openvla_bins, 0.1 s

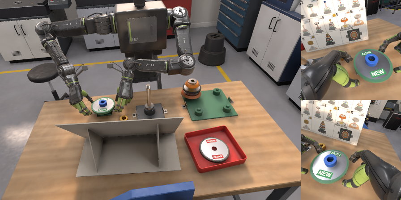R -319 38 1021, 48 65 58, 2 66 -75, 70, tips 15 4 124, 24 90 125, 6 89 125, -10 40 66, -22 39 60. L -176 24 1031, -40 75 53, -20 -64 74, 70, tips 15 -4 125, 23 -89 125, 6 -90 125, -10 -41 66, -21 -39 59. Base. Camera 723, -4 -75 -66

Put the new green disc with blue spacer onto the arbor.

133 129 129 128 128 128 186 128 128 128 128 128 128 128 128 128 128 128 128 128 128 128 123 129 128 128 128 128 186 128 128 128 128 128 128 128 128 128 128 128 128 128 128 128 128 128 128
